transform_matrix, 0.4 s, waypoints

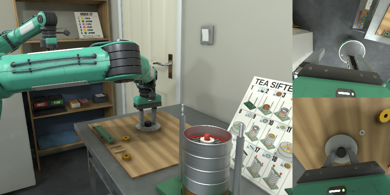R 674 -143 34, 1 0 -100, -99 13 -1, 44. L 389 309 274, 0 0 -100, 0 -100 0, 110. Base. Camera 164 -1005 419, 49 83 -26, 86 -51 -2
right matrix: -0.131 -0.991 0.005 0.674 -0.991 0.131 0.000 -0.143 -0.001 -0.005 -1.000 0.034; gripper: 0.044
left matrix: 1.000 0.001 -0.002 0.389 0.001 -1.000 0.001 0.309 -0.002 -0.001 -1.000 0.274; gripper: 0.110
base: 0.000 0.000 0.000

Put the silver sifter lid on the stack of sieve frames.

right matrix: -0.131 -0.991 0.004 0.674 -0.991 0.131 -0.001 -0.143 0.000 -0.004 -1.000 0.040; gripper: 0.000
left matrix: 1.000 0.002 -0.002 0.389 0.002 -1.000 0.001 0.309 -0.002 -0.001 -1.000 0.274
